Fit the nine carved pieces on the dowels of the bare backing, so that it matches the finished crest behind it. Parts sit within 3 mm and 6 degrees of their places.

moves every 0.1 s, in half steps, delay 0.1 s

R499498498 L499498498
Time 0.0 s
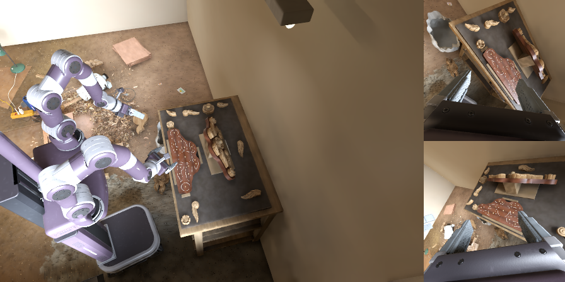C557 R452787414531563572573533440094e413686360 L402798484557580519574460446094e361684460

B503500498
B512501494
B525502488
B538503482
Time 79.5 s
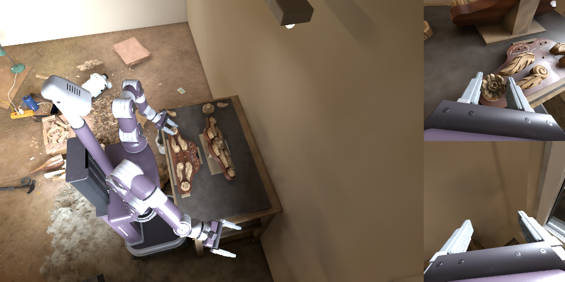C557 R529776311590540482476510404094e431712353 L447858500575562478472500404049e403756495

L500506497
L502506499
L502504499
L500506500
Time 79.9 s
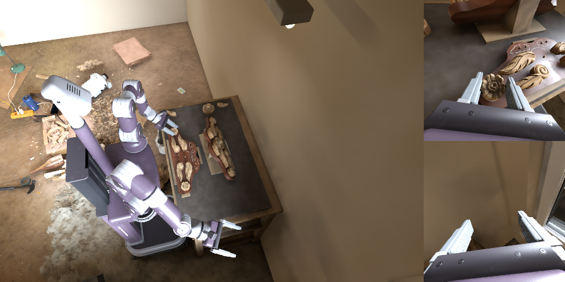C557 R529776311590540482476510404094e431712353 L448859500575562478472499404049e403757496

L499508498
L499510498
L500510500
L500508500
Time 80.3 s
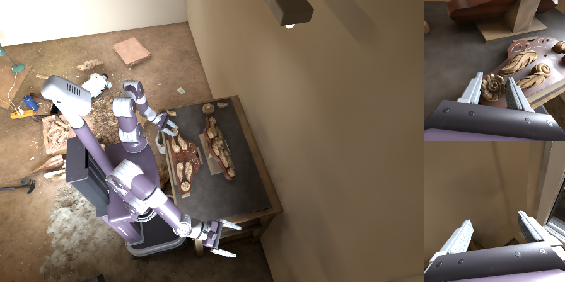C557 R529776311590540482476511404094e431712353 L448861500575562478472499404049e403758497

L500500500500500500500
hold
hold
hold
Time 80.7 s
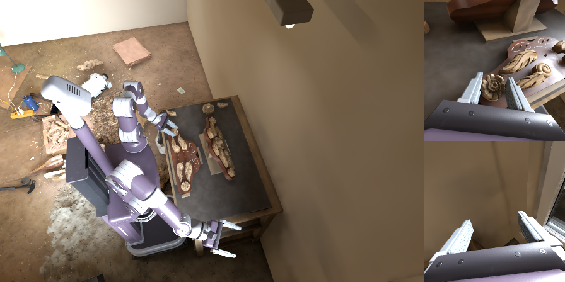C557 R529776311590540482476510404094e431713353 L448861500575562477472499404049e403759497

hold
hold
L500500500500500500510
L500500500500500500509
hold
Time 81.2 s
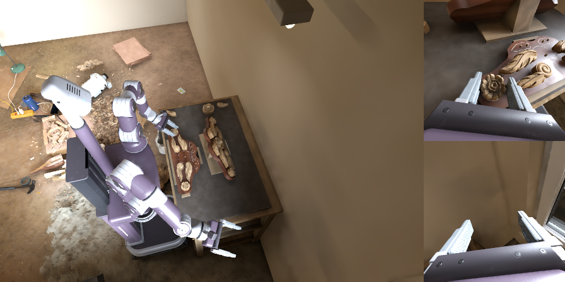C557 R529776311590540482476510404094e431712353 L448861500576562477472499404059e403759497

hold
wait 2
L500486500
L500470500
L504448502501498502500
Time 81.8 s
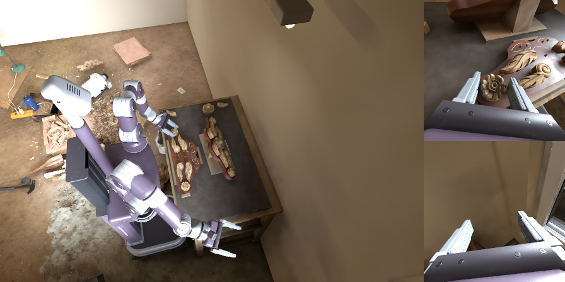C557 R529776311590540482476510404094e431712353 L448859500575562478472499404058e403756496

L513432511501496502500
L542436534500492503500
L571448557499488506537
L586458571499486506500
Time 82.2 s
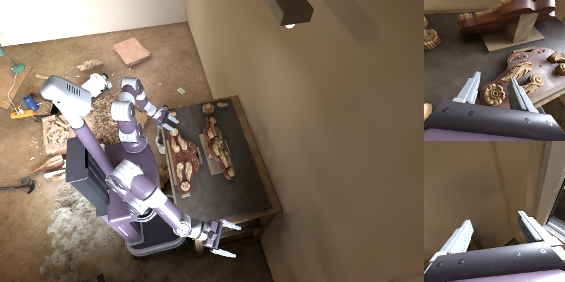C557 R529776311590540482476511404094e431712353 L453847505575564481476499403058e408746491

L589460576501484504500
L589466576502482506500
L590470578500480507500
L592484579501480509500
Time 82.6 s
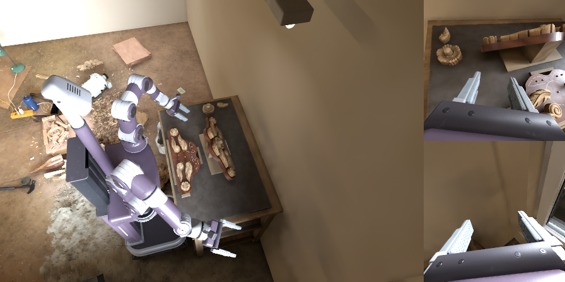C557 R529776311590540482476510404094e431712353 L469841519573567488486498401058e415743491

L592498579501478509500
L590514578503478508500
L588528577503480508500
L584538575502480506500
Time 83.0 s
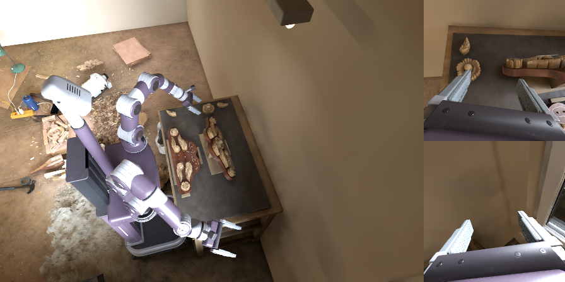C557 R529776311590540482476511404094e431712353 L489840535569572499500498400094e427746496

L583544574502480506500
L581548572502482506500
L580548570504486505500
L570540560502488503500
